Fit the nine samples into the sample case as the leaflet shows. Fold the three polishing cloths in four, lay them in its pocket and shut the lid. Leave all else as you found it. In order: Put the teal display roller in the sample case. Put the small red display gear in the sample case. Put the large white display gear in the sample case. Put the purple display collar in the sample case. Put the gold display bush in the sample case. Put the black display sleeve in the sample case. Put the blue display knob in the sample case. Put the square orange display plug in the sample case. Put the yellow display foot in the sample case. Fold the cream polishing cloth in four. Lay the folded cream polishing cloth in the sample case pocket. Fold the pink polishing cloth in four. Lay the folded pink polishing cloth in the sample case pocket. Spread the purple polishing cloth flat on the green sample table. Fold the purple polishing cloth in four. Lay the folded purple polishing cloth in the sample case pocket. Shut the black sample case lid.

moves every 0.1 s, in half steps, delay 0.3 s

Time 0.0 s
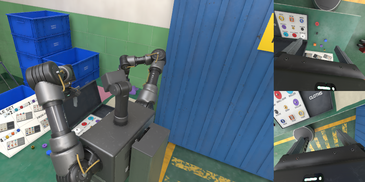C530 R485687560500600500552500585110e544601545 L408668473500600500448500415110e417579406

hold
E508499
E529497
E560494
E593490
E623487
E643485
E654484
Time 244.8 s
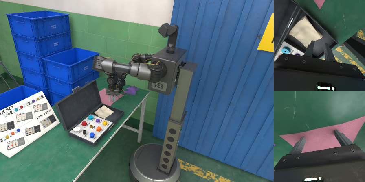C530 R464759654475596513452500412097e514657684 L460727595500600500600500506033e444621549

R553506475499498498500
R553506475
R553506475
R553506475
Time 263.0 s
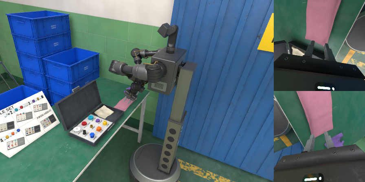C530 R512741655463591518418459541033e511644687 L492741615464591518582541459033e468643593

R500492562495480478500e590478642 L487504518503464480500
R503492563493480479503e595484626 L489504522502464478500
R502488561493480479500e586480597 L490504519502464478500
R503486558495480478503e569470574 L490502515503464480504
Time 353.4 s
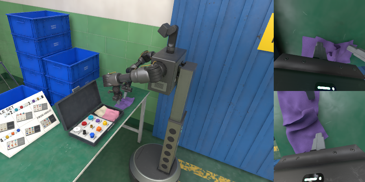C530 R487759659483593466410500543000e537657715 L473759633510598519547479586000e458660567

R508504510
R512504514
R514504517
R515504519
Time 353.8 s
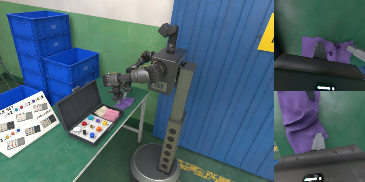C530 R487759660483592466410499543000e537657715 L473759633509598519547479586000e458660567

R514504517
R514504517
R514504517
R512504518
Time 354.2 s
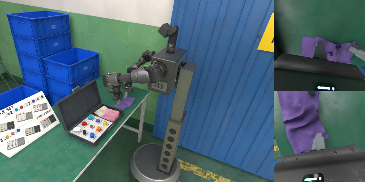C530 R489759663483592466410499543000e540657718 L473759633509598519547479586000e458660567

R512504518
R514504517
R515504519
R515504519
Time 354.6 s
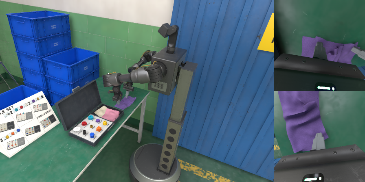C530 R492759666483592466410499543000e543656720 L473759633509598519547479586000e458660567

R513504516
R509504511
hold
hold
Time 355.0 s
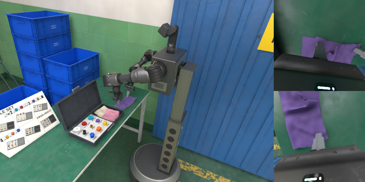C530 R494759669483592466410499543000e546656722 L473759633509598519547479586000e458660567

hold
R506504510
R510504515
R510508513
R506510506
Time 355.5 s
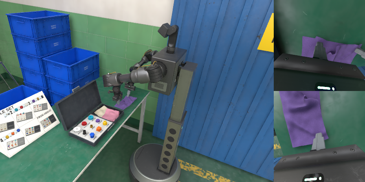C530 R495759670483592466410500543000e547656723 L473759633509598519547479586000e458660567

R502510503501500497500 L501508497
L501504497
L496504493
L493504488
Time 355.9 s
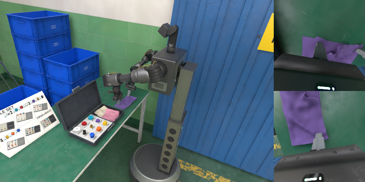C530 R496759671483592466410499543000e548656723 L473759633509598519547479586000e458661567

L490504483
L489504481
L489504481
L490504483
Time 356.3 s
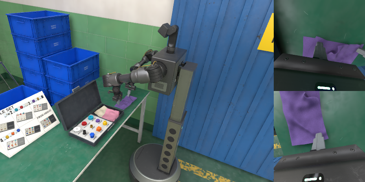C530 R496759671483592465410500543000e547655723 L473759631510598519547479586000e457660565

L490504483
L489504481
L489504481
L490504483
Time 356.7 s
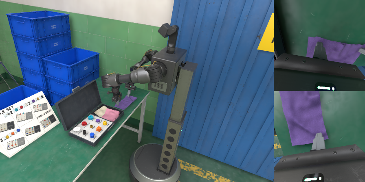C530 R496759671484592466410500543000e547655723 L471759628510598519547479586000e455660562

hold
hold
hold
R505496504e497490502 L498488497
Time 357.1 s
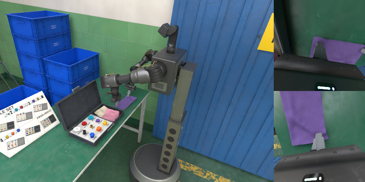C530 R496759671484592466410500543000e547655723 L470759625510598519547479586000e454660559

R506480506 L499472498498500501511
R508458514 L503458510500500500500
R516446525 L512460518498500501527
R521444538503498498500 L531472531493500504500
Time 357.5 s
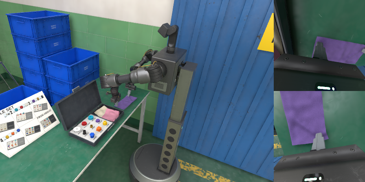C530 R497757672484593466410500543000e547653724 L469756624510598518547479586000e453658559

R522452543506498499500 L549488539485500506531e530486582
R519462542510496497500 L558496546482500508500
R518468540511494496500 L558498546483500510519
R515468540513494495500 L559498545483500510500
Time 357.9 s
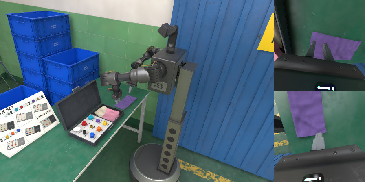C530 R500747678485593468410500543000e553645730 L475751630508599514547484587040e455655567

R515468540515494494500 L557502541483500510500
R516468541515496494500e499458507 L546516538488500507500
R515470540513496495500 L534528532
R509482525509496495500 L514524517
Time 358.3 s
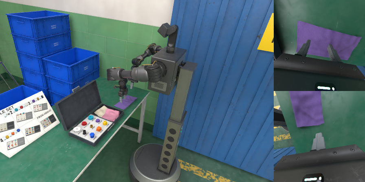C530 R504740687488596476408499539000e554639732 L486751639501600502548498588059e467654587

hold
R499500498 L499502498
hold
hold
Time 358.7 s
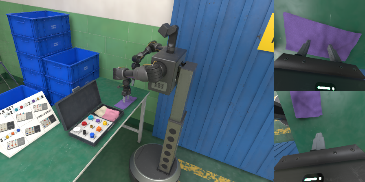C530 R506736692492598482407499537000e554633733 L491755643500600499548501588059e474657593

hold
R499494498506500499500 L502508508500502500500
R498488497513500495500 L505516513502504499500
R497484495517500493500 L504520511
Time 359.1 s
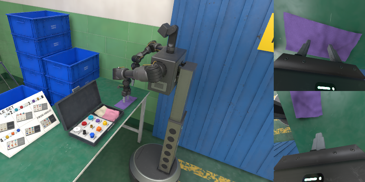C530 R506736692492598482407499537000e554633733 L491755643500600499548501588059e474657593

R497484495518500492500 L502518503
R497484495518500492500 L503518501
R495484496517500493500 L502516499
R496488497510500494500 L500510500
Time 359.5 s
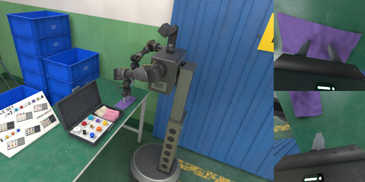C530 R505733692496600492407499537000e548631730 L491758645500600500549500587059e476659594

R500496500
hold
hold
hold
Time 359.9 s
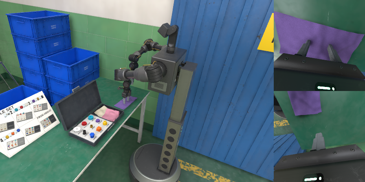C530 R505731691500600500407500537000e542628726 L492759645500600500549500587059e477660595

hold
L500506500500500500490
L500506500500500500490
L500506500500500500490
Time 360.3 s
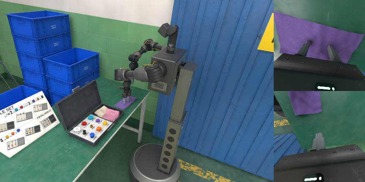C530 R505731691500600500407500537000e542628726 L492759645500600500549500587059e477660594

L499506498500500500504
L499506498500500500497
hold
hold
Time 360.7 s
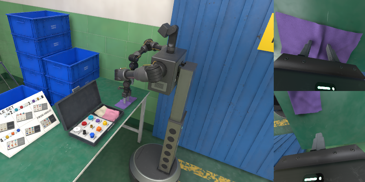C530 R505731691500600500407500537000e542628726 L492759645500600500549500587050e477660595

hold
L499506498500500500492
hold
hold
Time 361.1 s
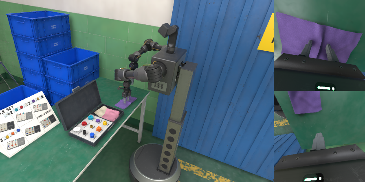C530 R505731691500600500407500537000e542628726 L492759645500600500549500587047e477660595

hold
L499506498500500500495
hold
L499506498500500500493
hold
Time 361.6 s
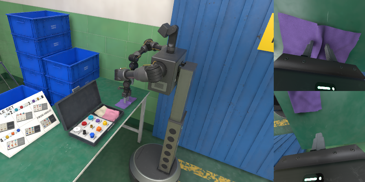C530 R505731691500600500407500537000e542628726 L492759645500600500550500587034e477660595

L499506498500500500494
hold
L499506498500498500494
hold
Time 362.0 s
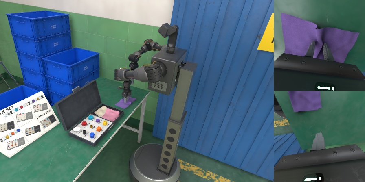C530 R505731691500600500407500537000e542628726 L492759645500600500550500587022e477660595

hold
L499506498500500500494
hold
hold
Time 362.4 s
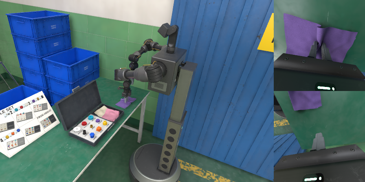C530 R505731691500600500407500537000e542628726 L492759645500600500549500587016e477660595

hold
L499506498500500500496
hold
L499506498500500500503
hold
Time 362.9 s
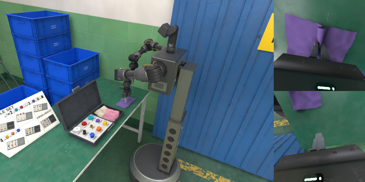C530 R505731691500600500407500537000e542628726 L492759645500600500549500587005e477660594

L499506498499500498495
hold
hold
hold
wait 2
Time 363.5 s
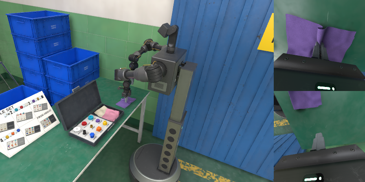C530 R505731691500600500407500537000e542628726 L492759645500600500549500587002e477660595

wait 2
L499500498
L499494498
L499486498
L499476498
L500470500
L502466499
L502466499
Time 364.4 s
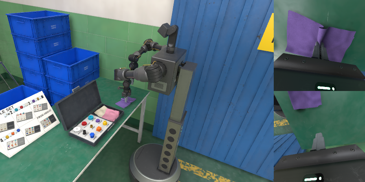C530 R505731691500600500407500537000e542628726 L491758645500600500549500587002e476658594

L500466500
L500478500
hold
hold
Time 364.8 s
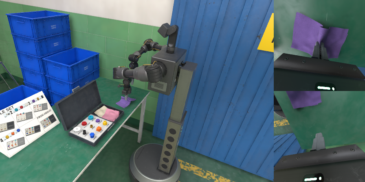C530 R505731691500600500407500537000e542628726 L492751645500600500549500587002e473654594

hold
L500482500
L500464500
L500450500
L501448497
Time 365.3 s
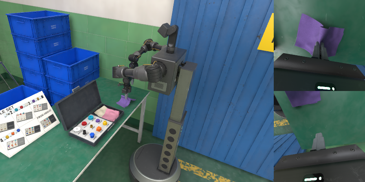C530 R505731691500600500407500537000e542628726 L492749645501600500549500587002e473653594

L499444498e486452503
L497442495e484440504
L494440490e481438499
L491440484e478432494
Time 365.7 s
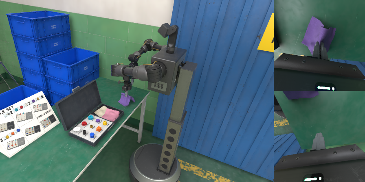C530 R505731691500600500407500537000e542628726 L492739645501600500549500587002e469646593

L486442478e476438486
L484448475e478442485
L485454474500500500500e479442479
L486466476
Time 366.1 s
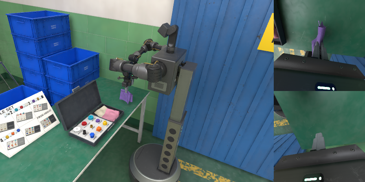C530 R505731691500600500407500537000e542629726 L490727643500600500549500587002e465633592

L491482484
hold
L500500500
hold
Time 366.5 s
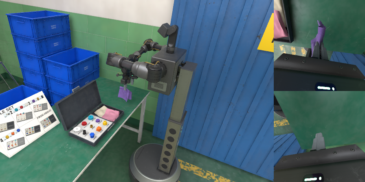C530 R505731691500600500407500537000e542628726 L487719638500600500549500587002e461624588

hold
hold
hold
hold
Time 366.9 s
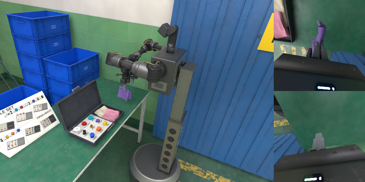C530 R505731691500600500407500537000e542628726 L487719638500600500549500587002e462625588

hold
hold
hold
hold
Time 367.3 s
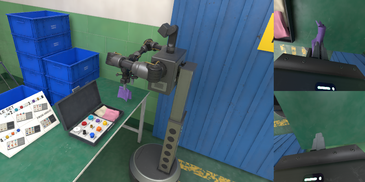C530 R505731691500600500407500537000e542628726 L487719638500600500549500587002e462625588

hold
hold
L483496470
L466492439500498500500
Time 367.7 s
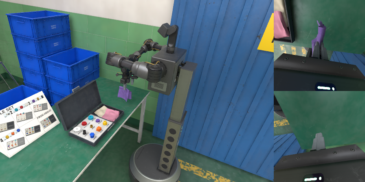C530 R505731691500600500407500537000e542628726 L487719638500600500549500587002e462625588

L455488422500496500500
L454488421500496500500
L448492419500496500500
L440494417
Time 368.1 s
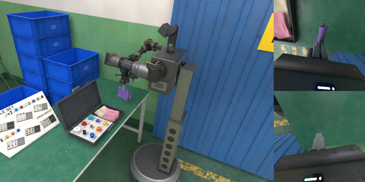C530 R505731692500600500407500537000e542628726 L484718632500600500549500587002e458624583

L436496414500496500500e463486404
L435498412e470486405
L436498410499496498500e474486404
L438496413
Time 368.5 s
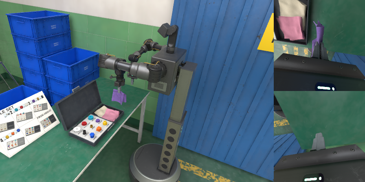C530 R505731691500600500407500537000e542628726 L472716614500600501546500589002e447621561

L438494422498498501500
L444500428498498501500
L445494434
L445494434500498500500
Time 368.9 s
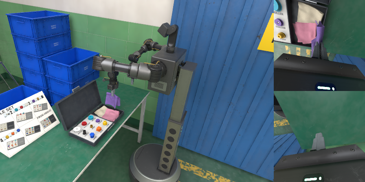C530 R505731691500600500407500537000e542628726 L459715596501600500544499590002e443619542

L445496434
L448498435500498500500
L463514450
L480530468
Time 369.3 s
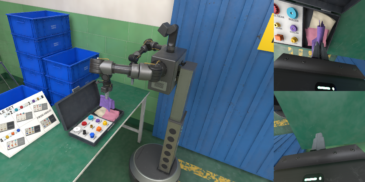C530 R505731691500600500407500537000e542628726 L448715583500600500543500590002e442618527

L490542478
L491544484
L495544491
L503540501499500503500
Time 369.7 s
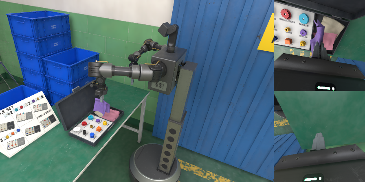C530 R505731691500600500407500537000e542628726 L441718574501600500543500590002e442621520

L510538517494500506500e497518543
L515534531486500508500
L516532537480500509500
L517532539480500509500
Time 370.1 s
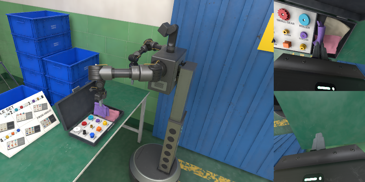C530 R505731691500600500407500537000e542628726 L440727573500600499543501590002e442626523

L518534536480500509500
L517532534481500511500
L516532532481500511500
L517534534480500509500
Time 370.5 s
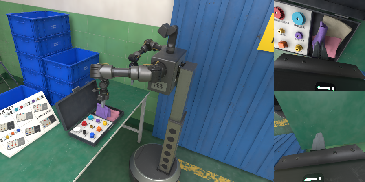C530 R505731691500600500407500537000e542629726 L444734580494599487542514589002e443631542

L518534536480500509500
L518534536480500509500
L517532534481500511500
L517532534481500511500
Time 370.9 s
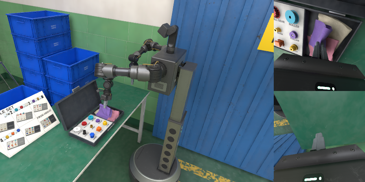C530 R505731691500600500407500537000e542629726 L447741587488596473541529587002e448638561

L515530531481500511500
L514528529483500510500
L510518517488500507500
hold
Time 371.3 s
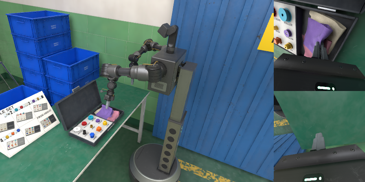C530 R505731691500600500407500537000e542629726 L450747594482590461538543582002e458646579

hold
hold
hold
hold
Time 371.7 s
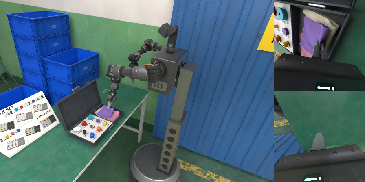C530 R505731691500600500407500537000e542629726 L452750597479586454536551578002e464650585

L501500502
L501500502
L506500506
L510500513
